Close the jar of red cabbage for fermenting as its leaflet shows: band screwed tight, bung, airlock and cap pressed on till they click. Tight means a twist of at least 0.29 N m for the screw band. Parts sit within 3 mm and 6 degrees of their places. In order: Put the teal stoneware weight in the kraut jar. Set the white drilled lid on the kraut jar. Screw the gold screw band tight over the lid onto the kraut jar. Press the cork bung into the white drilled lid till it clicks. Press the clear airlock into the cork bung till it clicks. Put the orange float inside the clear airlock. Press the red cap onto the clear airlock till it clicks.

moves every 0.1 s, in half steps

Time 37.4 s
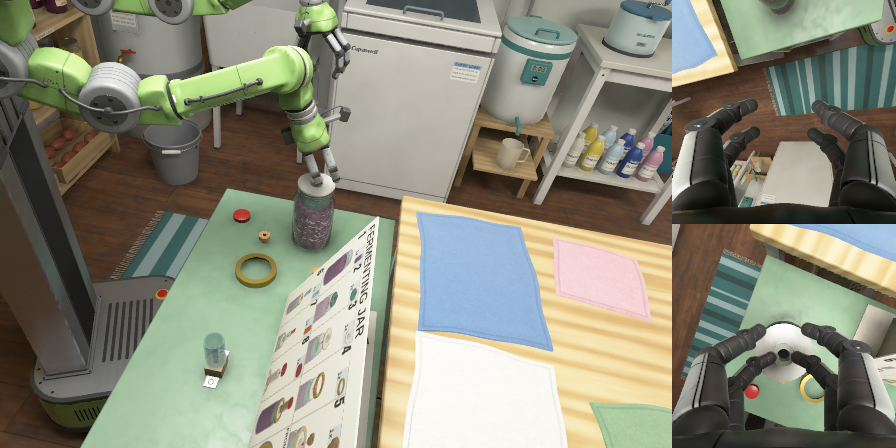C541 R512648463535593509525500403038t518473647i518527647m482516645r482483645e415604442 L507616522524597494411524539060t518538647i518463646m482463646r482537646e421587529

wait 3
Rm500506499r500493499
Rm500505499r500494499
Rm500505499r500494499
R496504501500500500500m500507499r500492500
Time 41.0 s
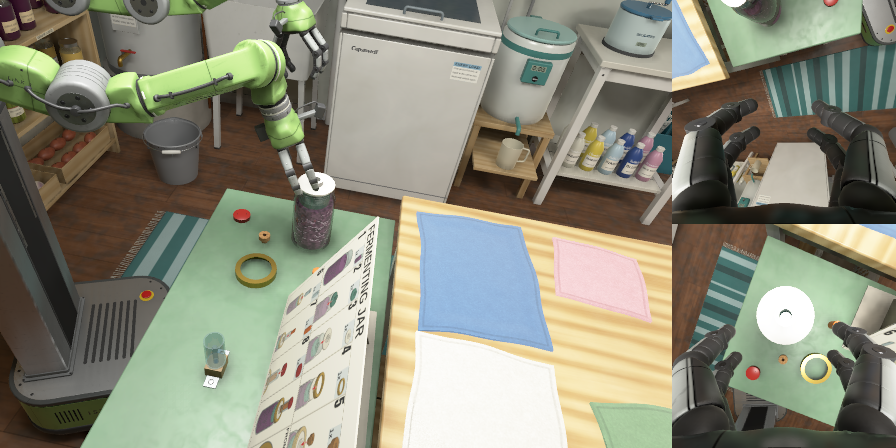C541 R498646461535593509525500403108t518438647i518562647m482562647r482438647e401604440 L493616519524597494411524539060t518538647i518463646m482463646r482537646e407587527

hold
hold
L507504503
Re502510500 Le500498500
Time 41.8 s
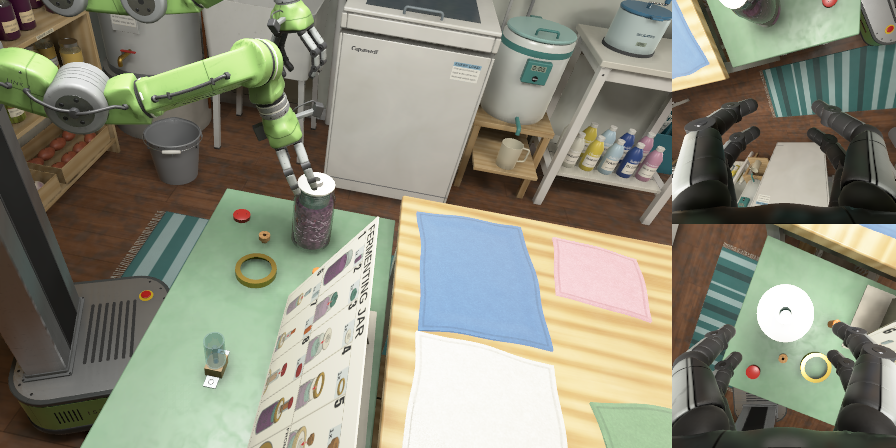C541 R498646461535593509525500403108t518438647i518562647m482562647r482438647e402605440 L493616519524597494411524539060t518538647i518463646m482463646r482537646e407587527

hold
hold
hold
hold
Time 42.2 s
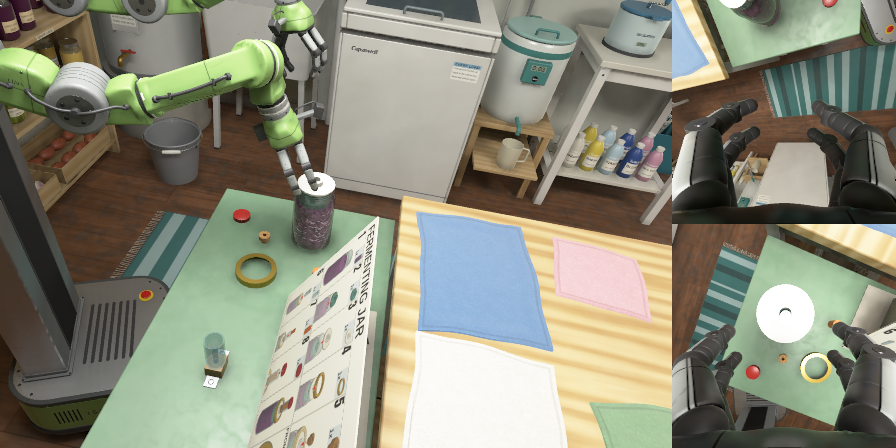C541 R498646461535593509525500403108t518438647i518562647m482562647r482438647e402605440 L493617519524597494411524539060t518538647i518463646m482463646r482537646e408587527

R485504494502508500500
R471512486506516499500
R458524479508524499500
R451530474510530498500
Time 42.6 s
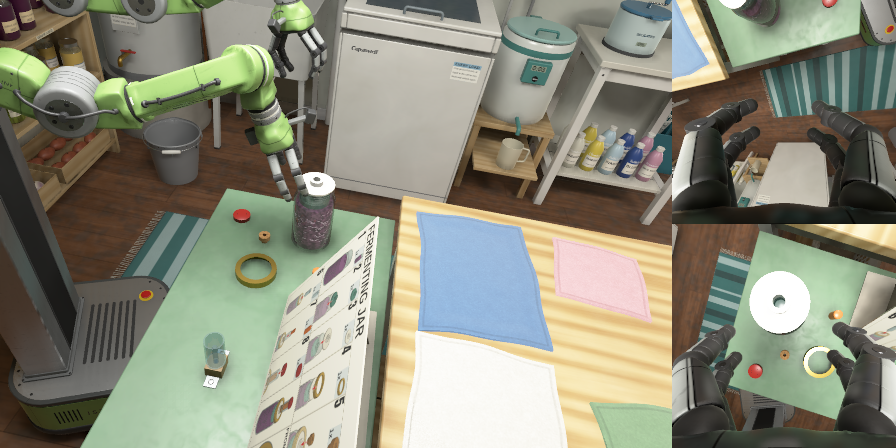C541 R493649458536593508515503401108t518438647i518562647m482562647r482438647e396607439 L493616519524597494411524539060t518538647i518463646m482463646r482537646e407587527

R446534470512534498500
R446536470513536496500
R446540468514538498500
R450540468512536500500
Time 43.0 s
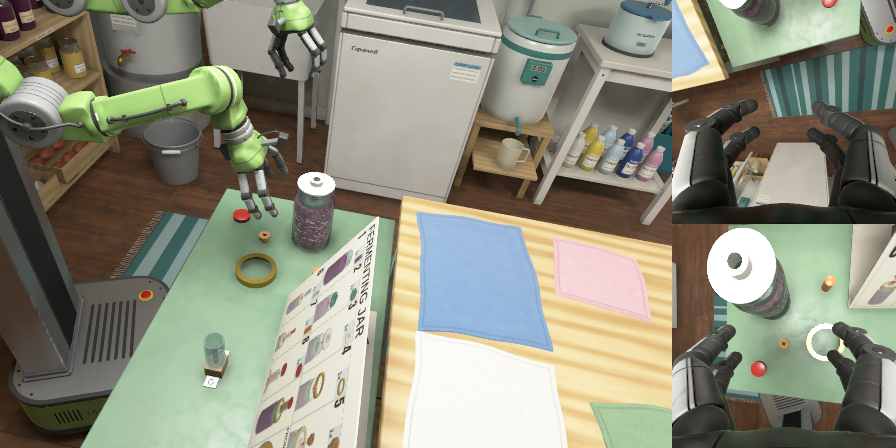C541 R482657451540591508489513401108t518438647i518562647m482562647r482438647e382612436 L493616519524597494411524539060t518538647i518463646m482463646r482537646e408587527

R458544464511536502500
R466550463511536502500
R479554461511536504500
R500498500500500500500
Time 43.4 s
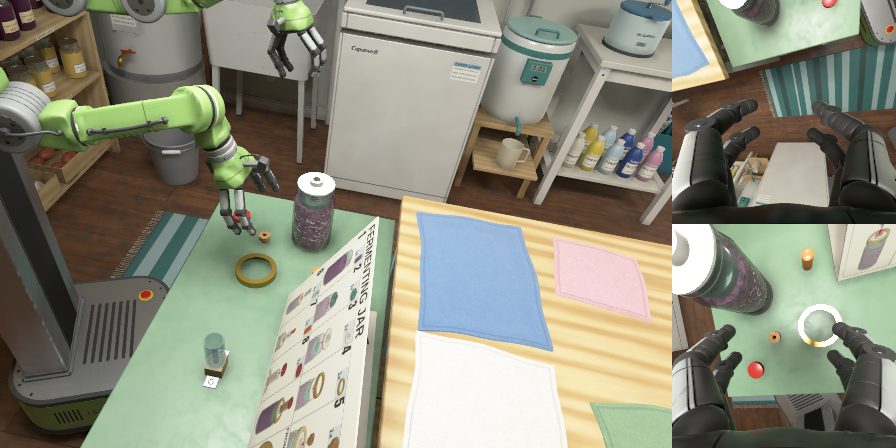C541 R477663446540591506472518406108t518438647i518562647m482562647r482438647e375614435 L493616519524597494411524539060t518538647i518463646m482463646r482537646e408587527

hold
hold
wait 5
Re506544499
hold
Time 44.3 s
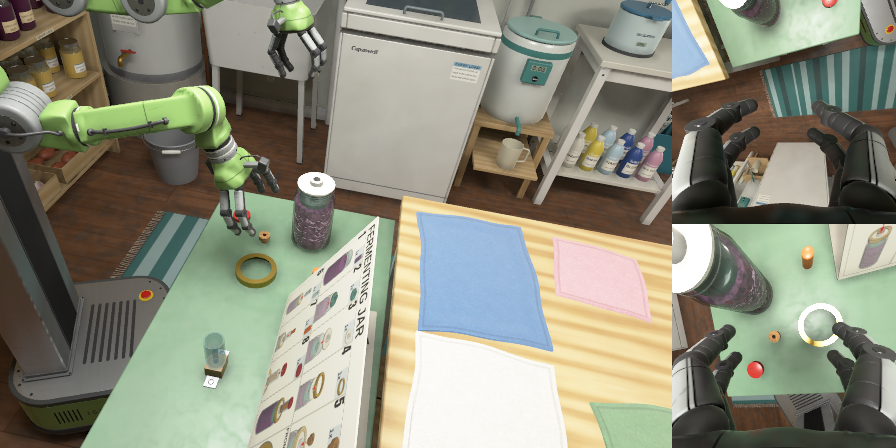C541 R477664446540592506472518406108t518438647i518562647m482562647r482438647e375614435 L493616519524597494411524539060t518538647i518463646m482463646r482537646e407587527

hold
hold
Re508556501
Re508556501
Re508556501
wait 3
R499500496501506504500
R501504494502512510500
R504508487501520516500
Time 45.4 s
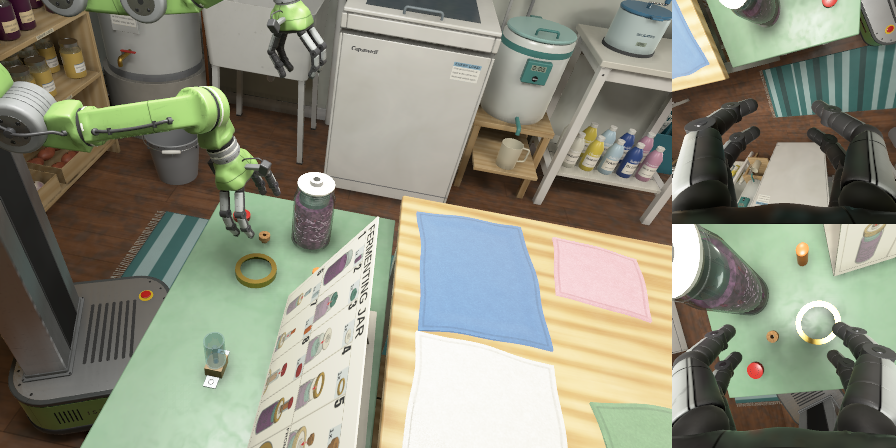C541 R477664446537593505467518407108t518438647i518562647m482562647r482438647e377614435 L493616519524597494411524539060t518538647i518463646m482463646r482537646e407587527

R502516488502524522500
R502520486502526524500
R501524482502526524500
R502526477502528524500
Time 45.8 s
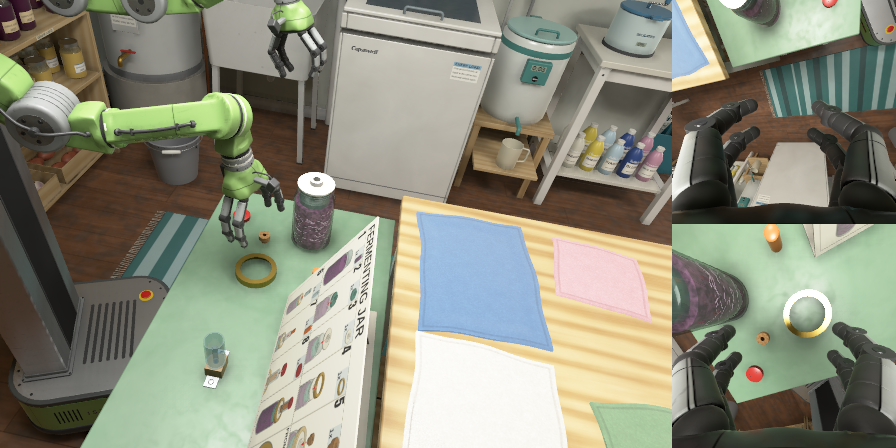C541 R478670442519598500446511416108t518438647i518562647m482562647r482438647e387613436 L493616519524597494411524539060t518538647i518463646m482463646r482537646e407587527

R502530475502528524500
R503536471502526524500
R503542467502524522500
R503540467501516516500
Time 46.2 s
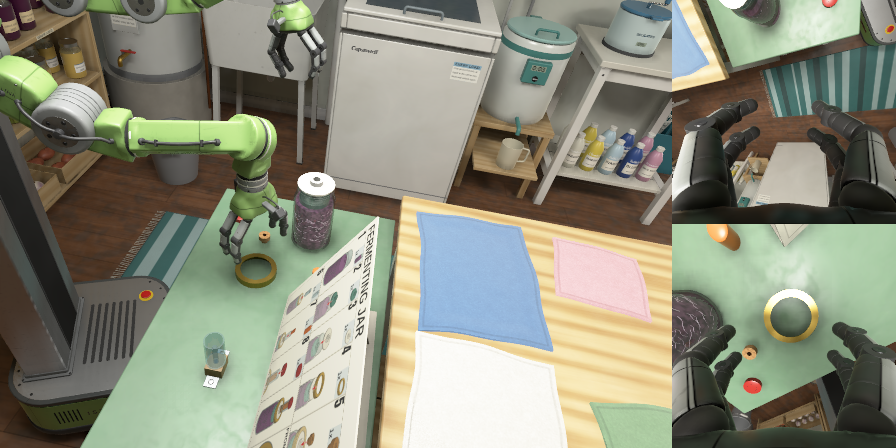C541 R478678435502600500430501428108t518438647i518562647m482562647r482438647e398612435 L493616519524597494411524539060t518538647i518463646m482463646r482537646e407587527

R502534473499508508500
R498518486
hold
R496498501500500498500 L496498503
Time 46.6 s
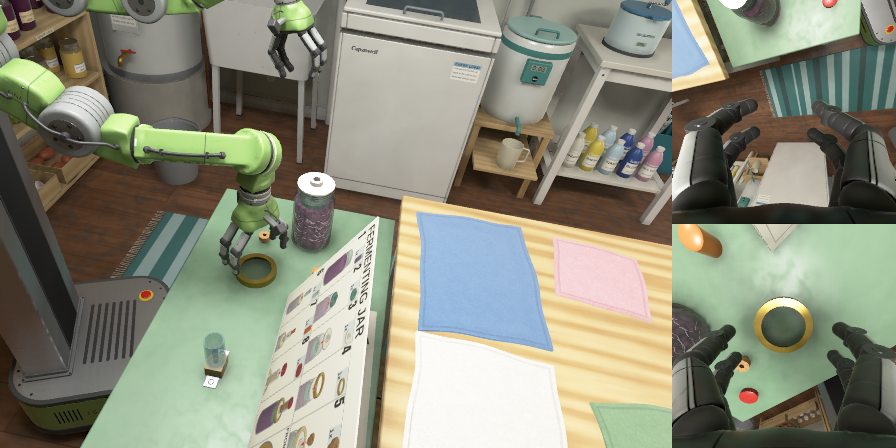C541 R478682432500600499429500430108t518438647i518562647m482562647r482438647e401613434 L493616519524597494411524539060t518538647i518463646m482463646r482537646e407587527

hold
hold
R500498500
hold
